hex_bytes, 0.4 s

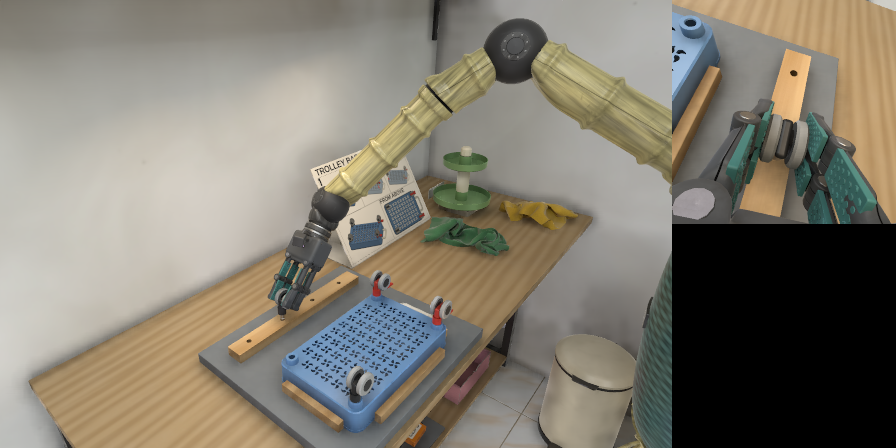R -123 593 835, -44 74 -50, -75 0 66, 31. Camera 691, -1 44 90, 100 2 0

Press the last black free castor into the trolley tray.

A996436F17E97F17F5FFF
